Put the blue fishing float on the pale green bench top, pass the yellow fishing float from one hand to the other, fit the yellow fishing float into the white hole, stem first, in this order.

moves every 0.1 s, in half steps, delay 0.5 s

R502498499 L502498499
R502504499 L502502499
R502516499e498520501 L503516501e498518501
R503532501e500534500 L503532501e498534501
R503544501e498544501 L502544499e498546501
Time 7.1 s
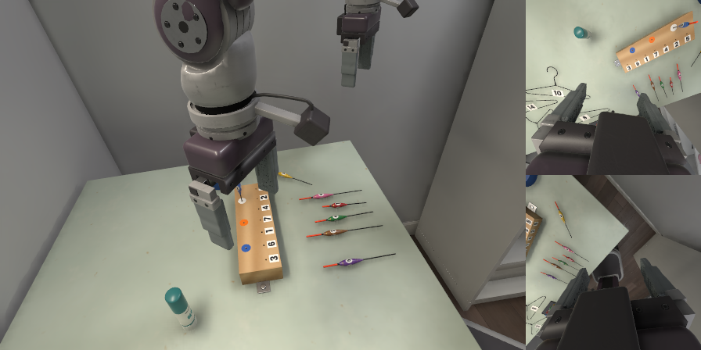C539 R547570413500600500553500585094e583457392 L489571315499600500554500584094e525455302

R502546499e496546502 L502546499e498548501
R502546499e498548501 L502546499e498548501
R502542499e500546500 L502540499e498544501
R504540500e500544500 L504540500e498544501
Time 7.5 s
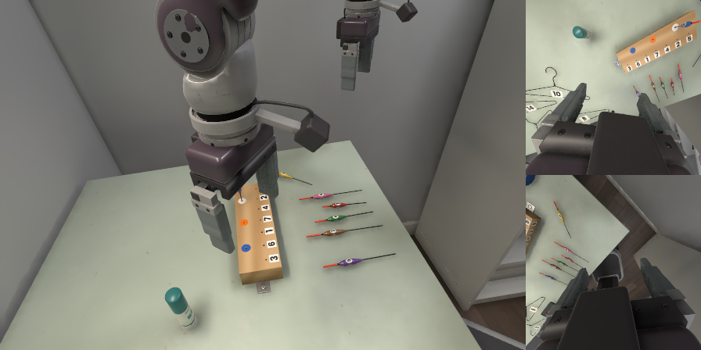C539 R547573413500600500553500585094e583458392 L489574315500600500554500584094e525457302

R502538499e498540501 L503538501e500542500
R502532499e500538500 L502532499e502538499
R502520499e504528498 L502520499e504528498
hold
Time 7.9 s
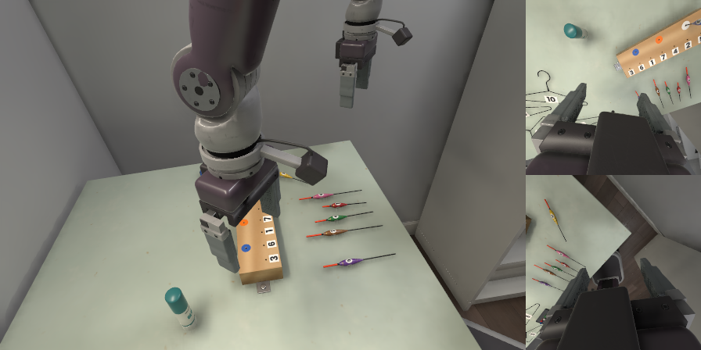C539 R547584413500600500553500585094e583468392 L488584315500600500554500584094e525467302

hold
hold
hold
hold
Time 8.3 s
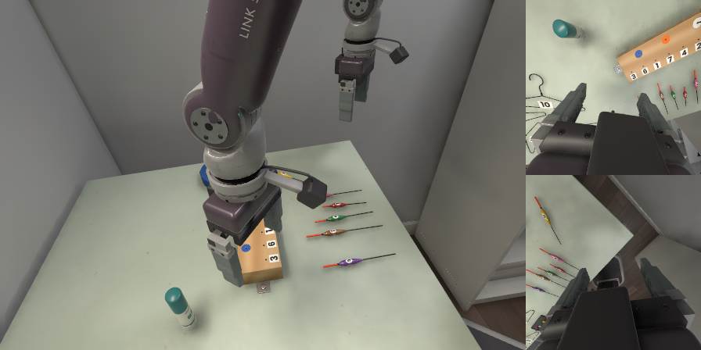C539 R547592413500600500553500585094e583477392 L489592315500600500554500584094e525475302

L501502511503498505460
L501506527505494513460
L500508546508490523466
L497510556510488531500
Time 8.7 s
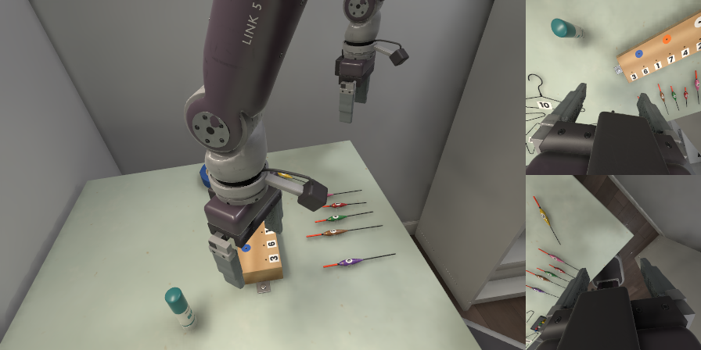C539 R547592413500600500553500585094e583478392 L489592315500600500554500584094e525477302

L497510556512490530500
L497508554513492527500
L497506549512492526500
L501508547511490524500
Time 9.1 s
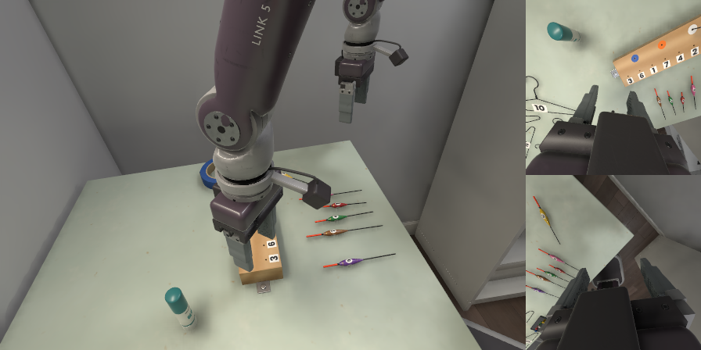C539 R547592413500600500553500585094e583478392 L488594319493600502551502586054e526477304

L501508547512490526500
L499508548510490527500
Re496502502 L497506549511490528500e562568496
Re495500503 L496506552512488530500e541554512
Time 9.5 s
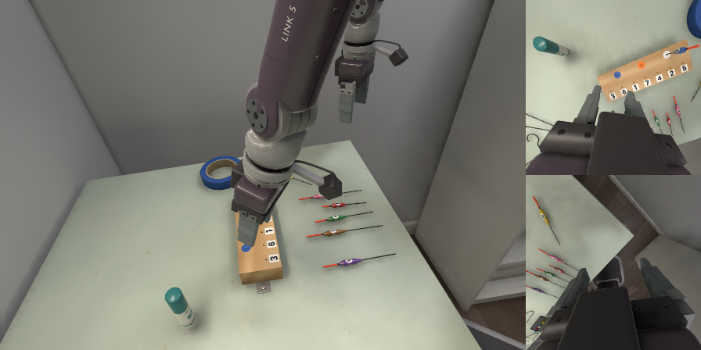C539 R547592413500600500553500585094e583479392 L487596331472596509544504590046e532479310

L496508559513488532500
L494506565515488535500
L497504565516488537500
Re496502502 L499502564515490535500e513550545
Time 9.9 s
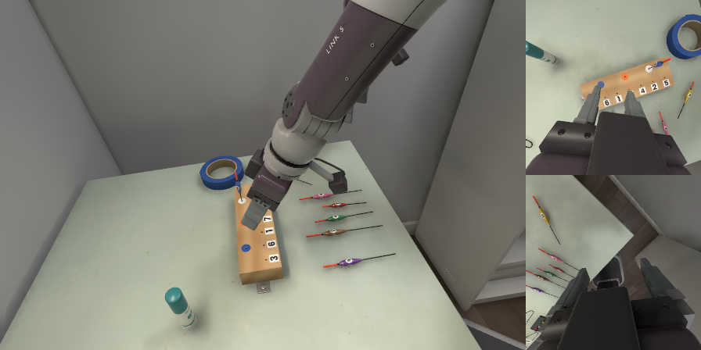C539 R548592413500600500553500585094e583479392 L487598342454588513536505593046e548493308

Re495500503 L500502550513492527500e505538543
Re495500503 L499500537509494520500e502528533
L500498516e502516517
L501498502503500505500e500506504
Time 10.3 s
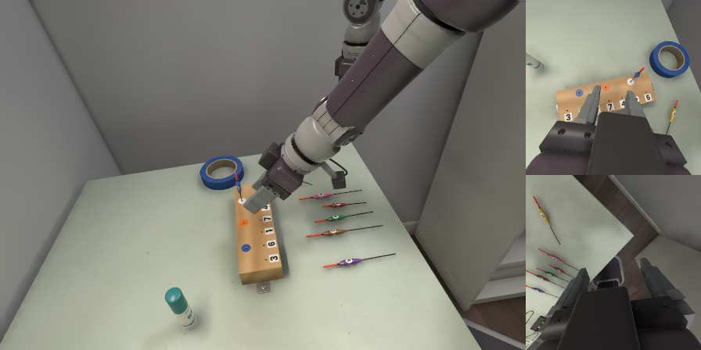C539 R547592413500600500553500585094e583478392 L486600355434573515526503597046e555504313

Le498502501
hold
L498498501500500500481
L489502501
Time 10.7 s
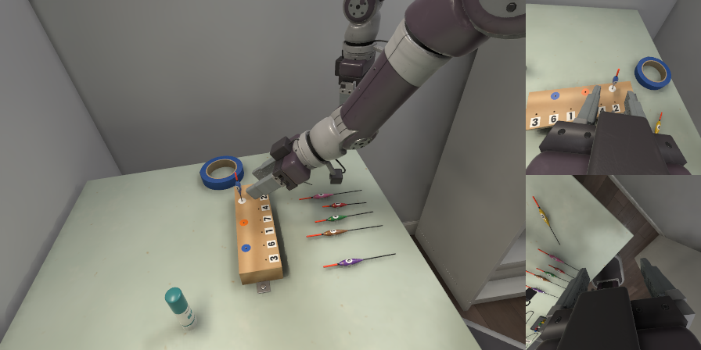C539 R548592413500600500553500585094e582478392 L486602365421560515519500598046e557512321

L480508502
L472514504
L469514506500500500500
L479512503
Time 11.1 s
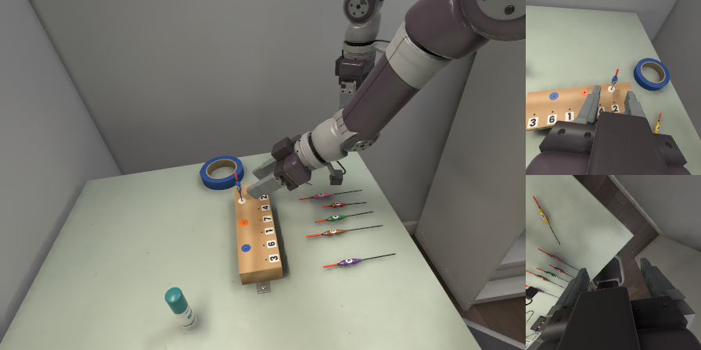C539 R548592413500600500553500585094e582478393 L486601365421559516520500598045e557513322

L489506501
L496502497
L499498498
hold
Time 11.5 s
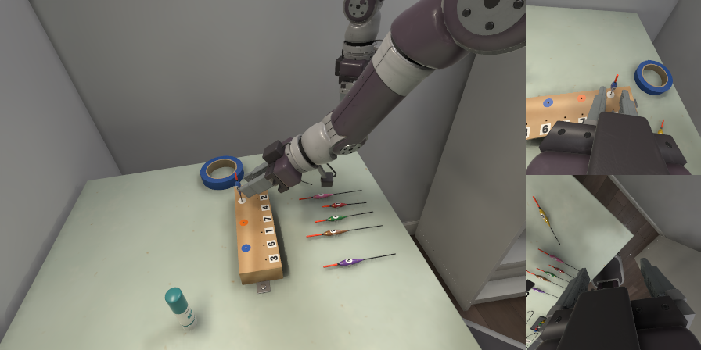C539 R548592413500600500553500585094e582478393 L481604366421559516519500598027e555516323

L500498500500500500482
hold
hold
hold
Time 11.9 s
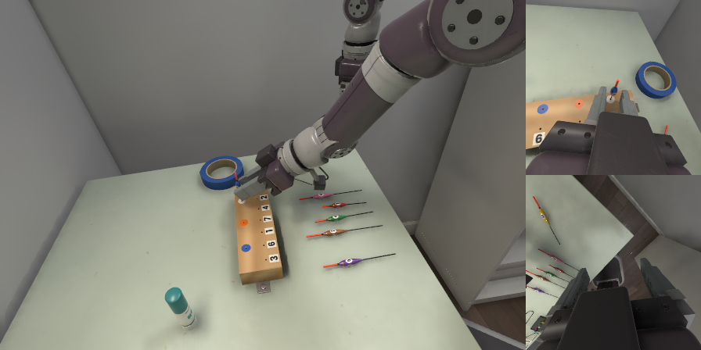C539 R548592413500600500553500585094e582478392 L478606367421559516519500598027e553519323

hold
hold
hold
hold
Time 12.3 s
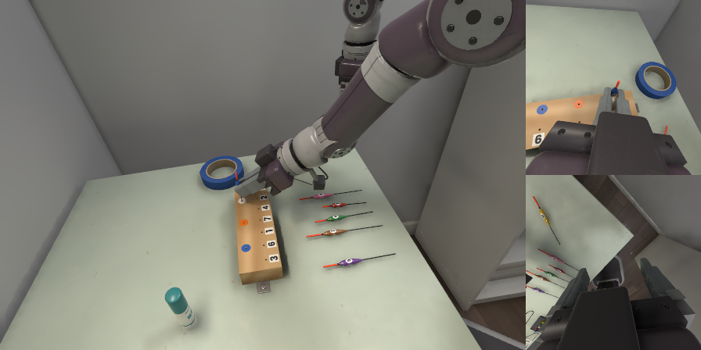C539 R548592413500600500553500585094e582478393 L478606367421559516519500598010e553519323

L503496496
hold
R502498499 L503496496
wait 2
L502486499
L502472499
L502458499
L503450496499500498500
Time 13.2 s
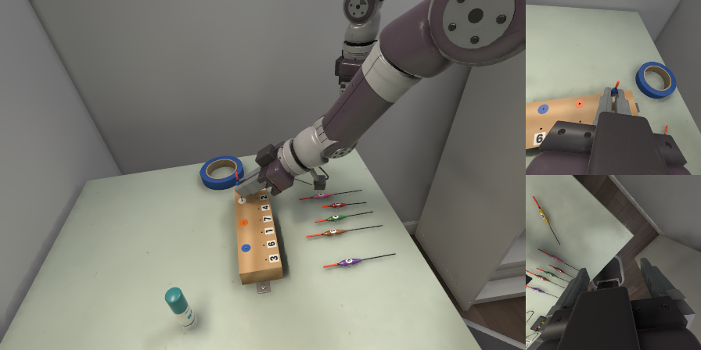C539 R548592413500600500553500585094e582478393 L478605366421559516519500598010e553518323

L509456488495502491500
L516472475493504483500
L522488465488506474500
L528498460486508469500
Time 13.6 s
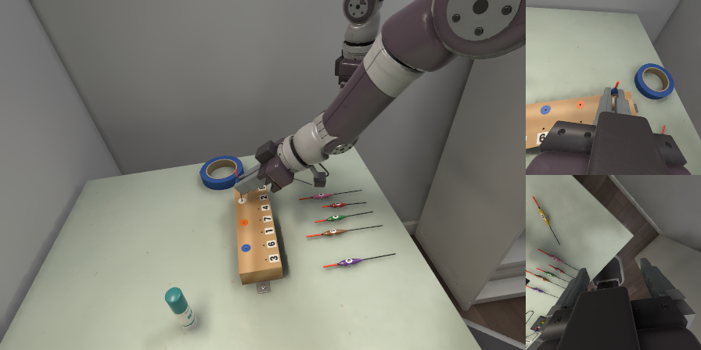C539 R548592413500600500553500585094e582478393 L478603367421559516520500598010e553516323

L531502456485508467500
R499500498500500500460 L532502455485508465500
R495502496500500500460e502510495 L534502454485508465500
R486506492501500502460e498516492 L534502454484508466500e473466508
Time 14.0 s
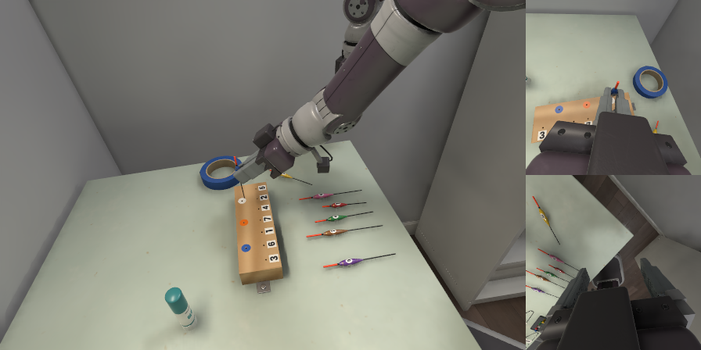C539 R548592413500600500553500585094e582478393 L480594364425564516521501598010e554505320

R474512487501500502486 L536504453483510464500
R464516481501500502500 L534506454485510465500
R456520478 L533512452485508465500
R456522478502500504500 L535520451484508466500
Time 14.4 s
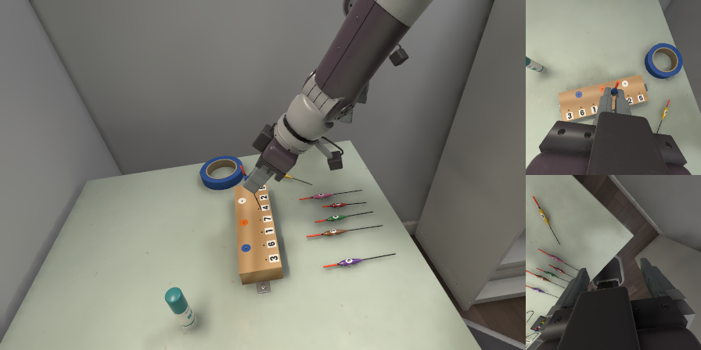C539 R547592413500600500553500585083e582478393 L486594355443581512529506596010e550492319

R456522478 L537522450484508466500
R458520477502498504500 L540520451485508465500
R458520477502498504500 L539520454485510465500
R459520479 L537520455485510465500
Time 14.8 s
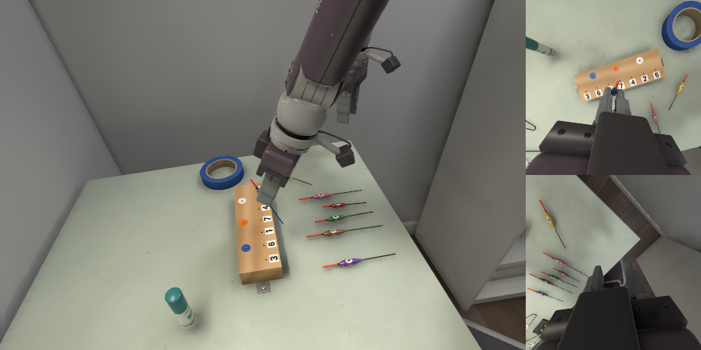C539 R542595411500600500553500585040e580482391 L493595346466594505537509592010e541482319

R456522478502500504500 L536518453485508465500
R455522479 L534516454484508466500
R456520478500500504500 L534516454484508466500
R457520480500498504500 L534514454485510467500
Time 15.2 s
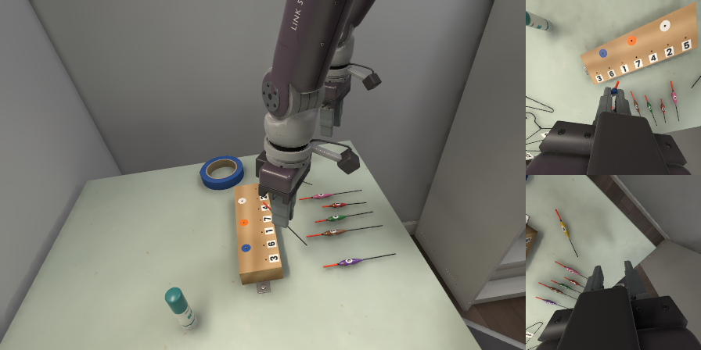C539 R532600406499600501553500585040e574489387 L500599335490599495545509589010e532480320

R457522480502498504500 L534514454485510467500
R457520480502500504500 L532518458486508469500
R456520478 L521532468490506478500
R462520480500500504500 L515546481493504488500
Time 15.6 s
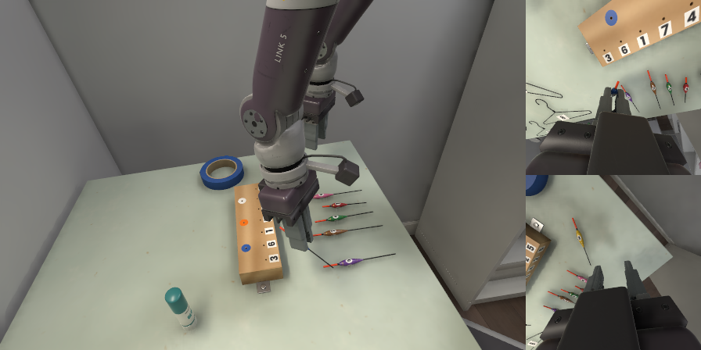C539 R522605401497600503553499585040e569497384 L508604325515597484553506585010e527486318

R472514486 L509544491
R484508491 L504534498
R494502497501500502500 L503518501
L503504501500500500500
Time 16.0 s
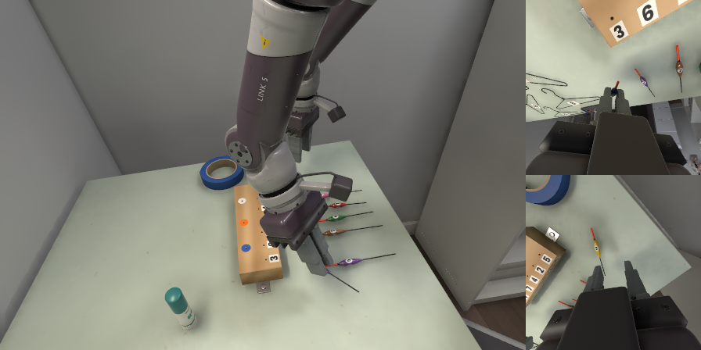C539 R512610397495600503552499585040e564506381 L514607316537588472559501580010e522495317

hold
hold
hold
hold
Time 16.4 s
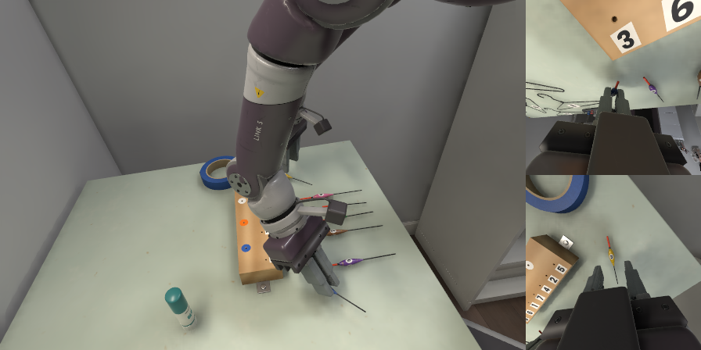C539 R505614394494600504552500585040e562514378 L516617313542585468561500579010e519505317

R504498500
R504496500 L501498502
hold
L503498501
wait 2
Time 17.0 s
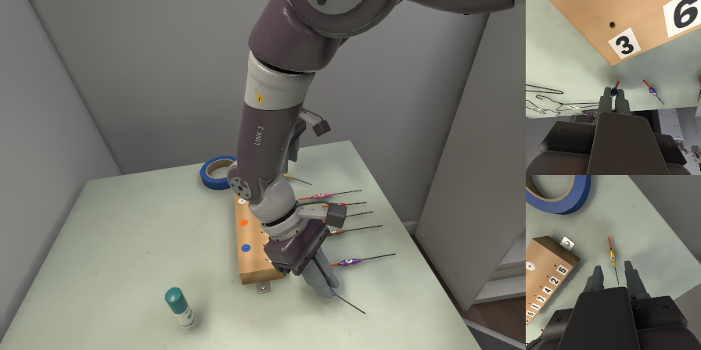C539 R505614394494600504552500585040e562514378 L516618313542585468561500579010e519506317

R501512502500500500487 L503502501
R499528503 L503508501
R499536503 L503512501
R497538504 L502514499
R499530503 L502512499
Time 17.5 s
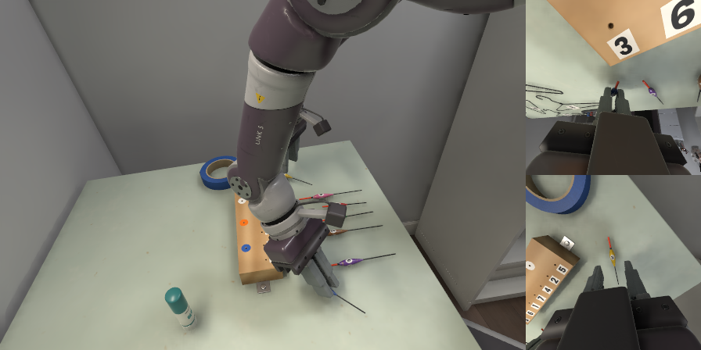C539 R505614394494600504552500585040e562514378 L516618313542585468561500579010e519506317

R502516499 L502508499
R502506499 L503504501
hold
hold
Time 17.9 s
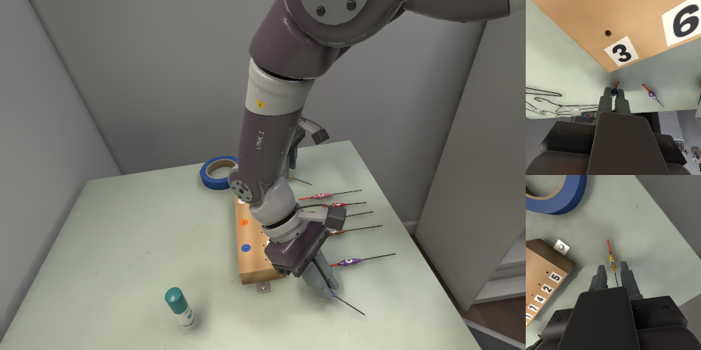C539 R504620394494600504552500585027e562520378 L516620314542585468561500579010e519508317

R503498501500498500482 L502498499500500500520
hold
hold
R504498500498500501497
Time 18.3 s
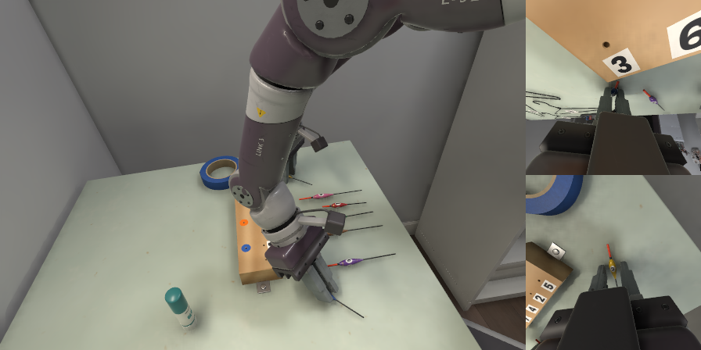C539 R504624394494600504552500585027e562525379 L516622314542585468561500579010e519510318

hold
R502498499500500500506
R502498499
hold
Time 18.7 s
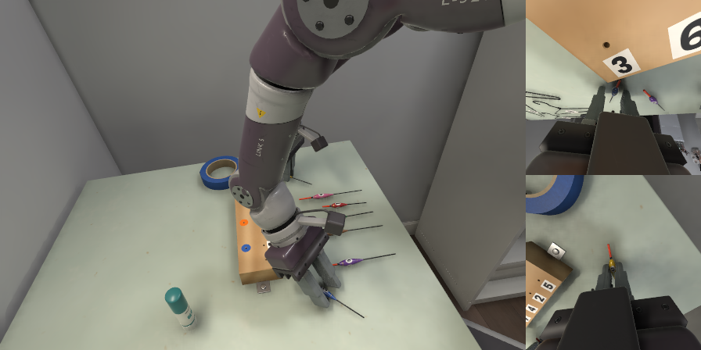C539 R504624395494600504551500586011e562525379 L516622313542585468561499579030e519510317

hold
hold
hold
R503478501 L503482501
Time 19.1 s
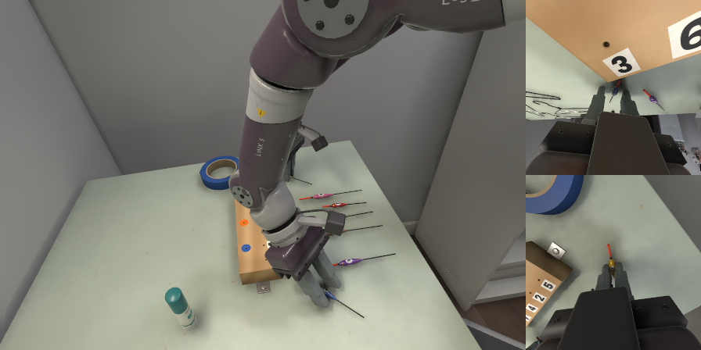C539 R504624394494600503551500586011e562525379 L516622313542585468561499579030e519510317

R504456500 L501464502501500502500
R504434498500498504500 L499446510505500502500
R504426495500494509500 L496434522510500501500
R502438492499488519500 L490436544520502503500
R502458487498482526500 L484446563528502505500
R503470485498478530500 L479452575532502505500
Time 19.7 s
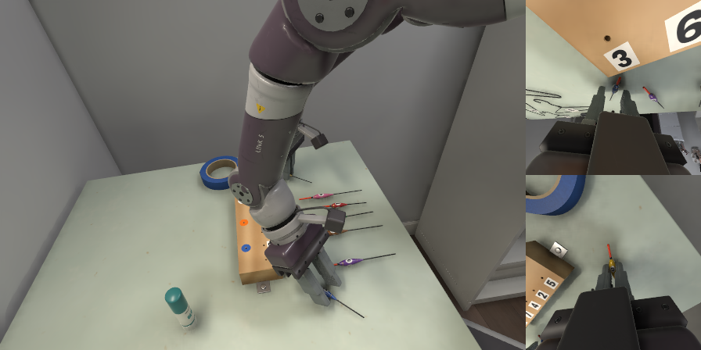C539 R504621395493600504551500586011e562524379 L516619314542585468561499579030e519509317

R503472485497478531500 L478454578535502506500
R503472485497478531500 L478454578535502506500
R502472487499478532500 L479454575535502506500
R504472486499478532500 L480454577535502506500
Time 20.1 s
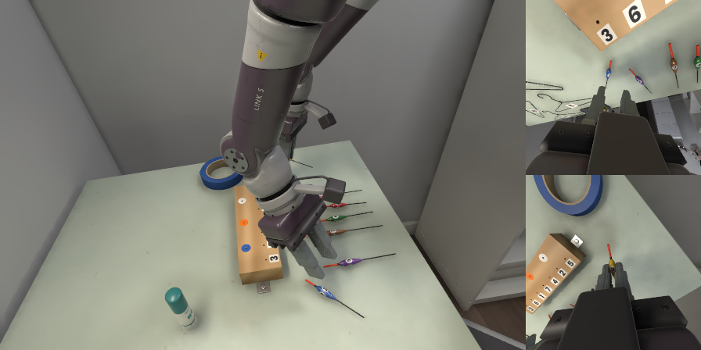C539 R504608393482598503545506589011e564507379 L514607321539589478562492578030e521497317

R506472485499478532500 L480454577535504506500
R507474483499478532500 L478452578537504505500
R507474483499478532500 L477450579538502507500
R506472481498478533500e559536495 L478452578536502508500e500494500
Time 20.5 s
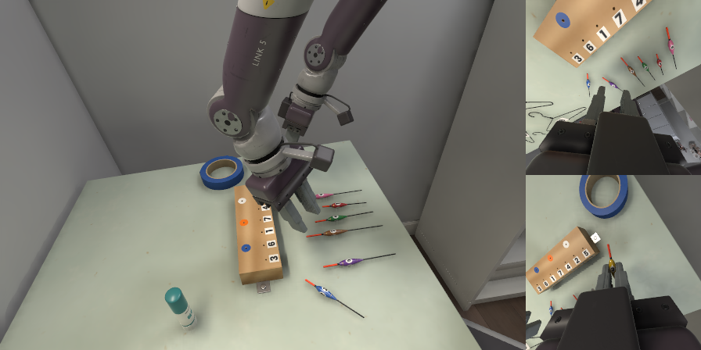C539 R504603390460592497527515595011e570497379 L509597337535594500564476573030e524488317

R507472480497476531500e536520503 L480452577535502506500
R507474480497476531500e519506510 L479452575535502506500
R507474483498478530500e507500512 L481454570533502507500
R507478487500484525500e504502511 L486464553527502504500
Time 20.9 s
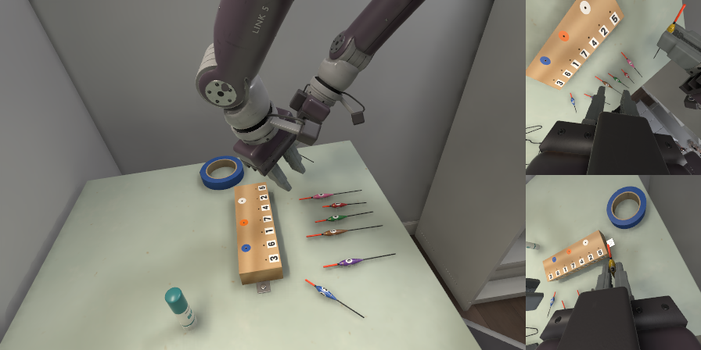C539 R504596387440580489508519598011e586502377 L504587354531592523567461563030e527483316

R506486490498488517500e500502509 L490478533517500502500
R505494493499494510500 L495488516510500501500
hold
hold
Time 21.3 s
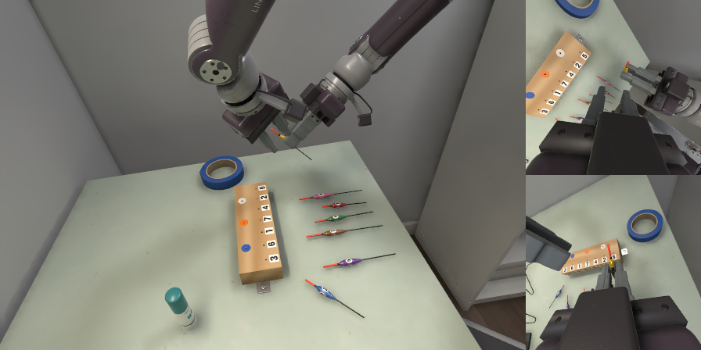C539 R505590383426563477487520597011e595506377 L500577370527585545571451551030e528481317

hold
R502498499
hold
hold
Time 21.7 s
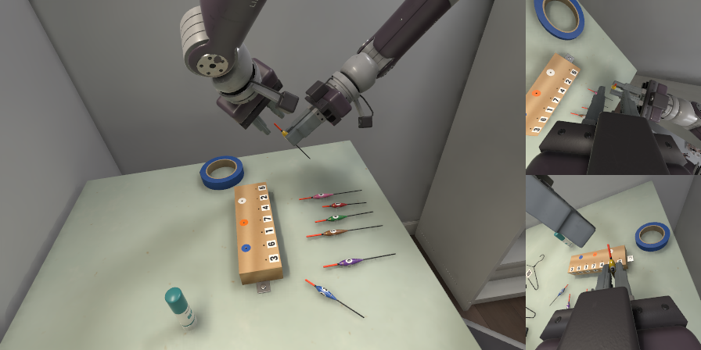C539 R506588382421555472478518596011e596506379 L498572377527580553572447544030e528482317

hold
L507510508501500502490
L511520517499500503500
L515526524
L515528524
L511524519501500502500
L508516511
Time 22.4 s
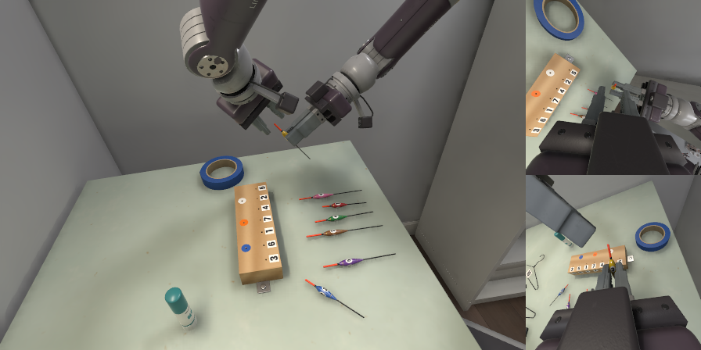C539 R506588382421555472478518596011e596506379 L498572377527580554572446544030e527482317

L505508504
hold
hold
L502496499500500500480
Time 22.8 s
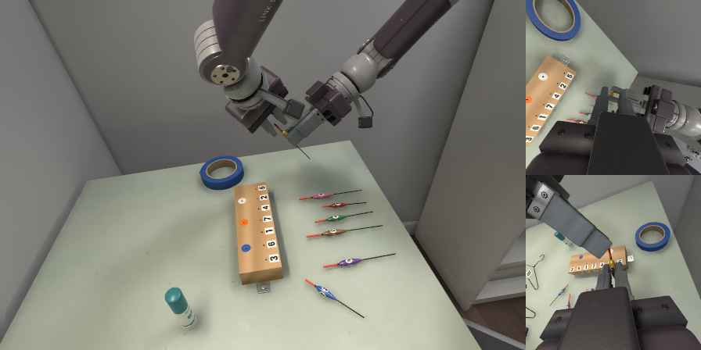C539 R506588382421555472478518596011e596506379 L500578381526581553572447544020e528485321

hold
hold
hold
hold
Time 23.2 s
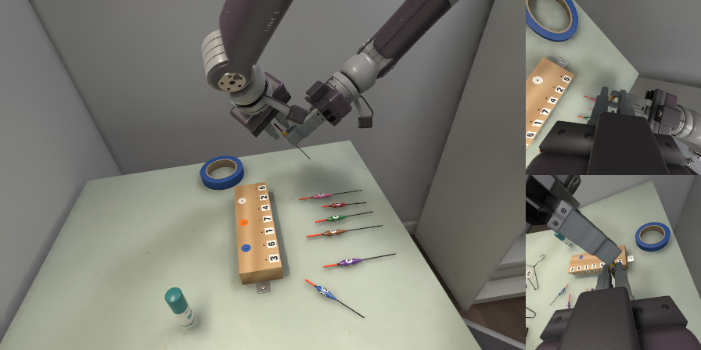C539 R506588382421555472478518596011e596506379 L501581383525581553573448544020e528487322

hold
R502498499500500500521
hold
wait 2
R506496499
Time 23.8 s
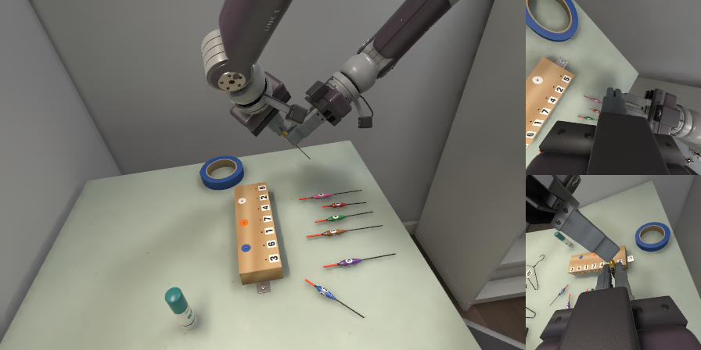C539 R506588382421555472478518596011e596506379 L501581383526581553573448544002e528487322

R513490502
R522484506
R528480510
R531478511500500500538e506466511 L497498495500502504500e500502500
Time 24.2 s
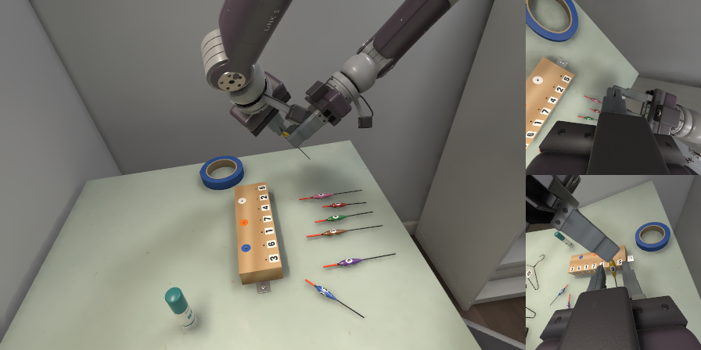C539 R506588382421555472478518596032e596506379 L501581383526581553573448544002e528487322

R533478510e506462511 L488500491501506511500e499500494
R528482510 L477500483505510518500
R517492507502498499500e500484509 L468502474507514526500e498500492
R509498504e493492508 L461502471507518530500
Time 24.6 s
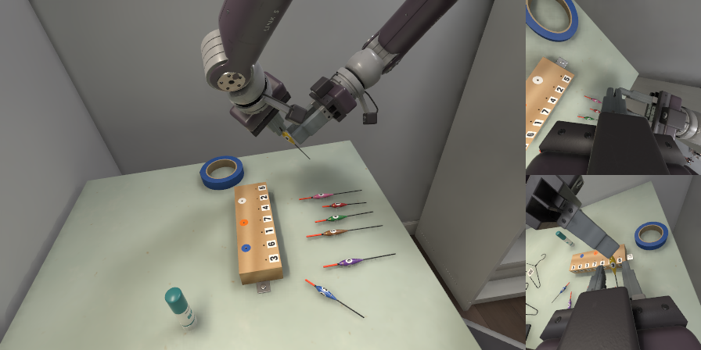C539 R509586383421555472478518596032e598504379 L501581383526581553573448544002e528487322

L459502470506518533500
L457500471506518533500
L460500472506518533500
L460500472508518532500
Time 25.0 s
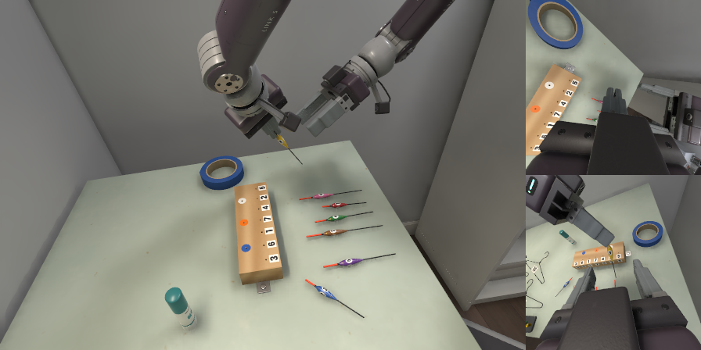C539 R515582385421555472478518596070e600497380 L497581380521581554580454538002e527487321

L461500471507518530500
L463504474506516528500
L470508478505514527500
L481514485505510518500
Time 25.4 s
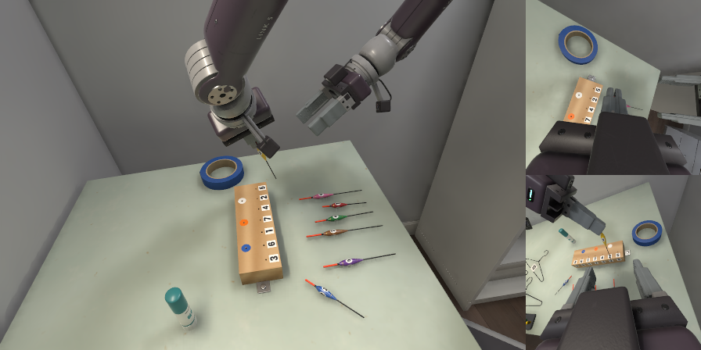C539 R516582386422556472478517596070e599496381 L487582374509582557593474524002e526486317

L492518493502504508500
L499514498
hold
hold
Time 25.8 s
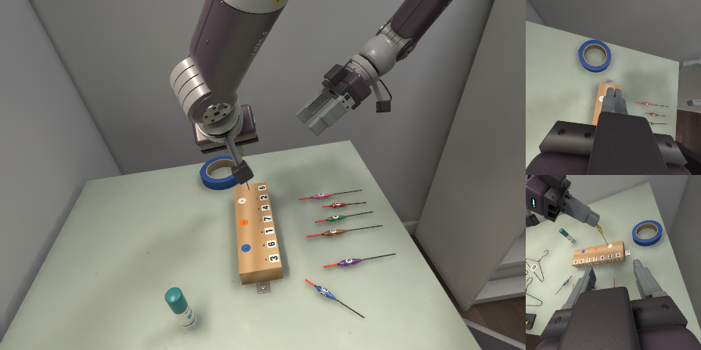C539 R516582385422556472478517596070e599496381 L479583369499580560599494510002e524487312

hold
hold
hold
L504502500
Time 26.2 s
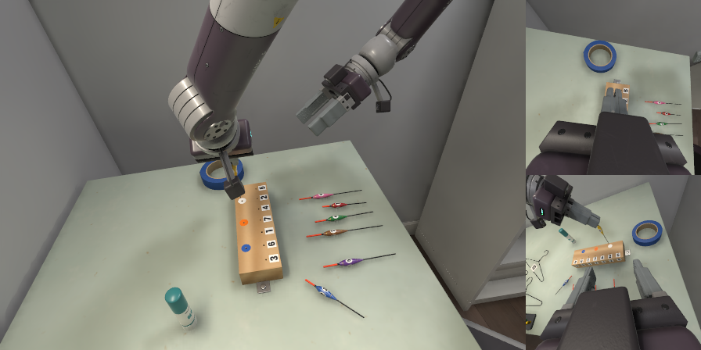C539 R516582385422556472478517596070e599496381 L477586367496579562600500507002e523491311

L504504500
L504504500
L503504501
L502506499
L502508499
L502508499
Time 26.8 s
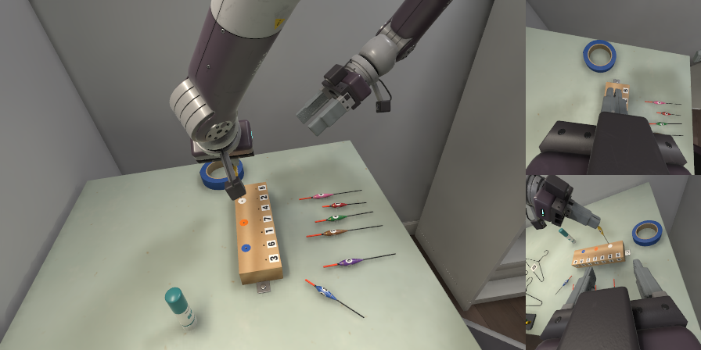C539 R516582385422556472478517596070e599496381 L477586367496579562600500507002e523491311

L502508499501500502500
L504508498
L502508499
L502510499
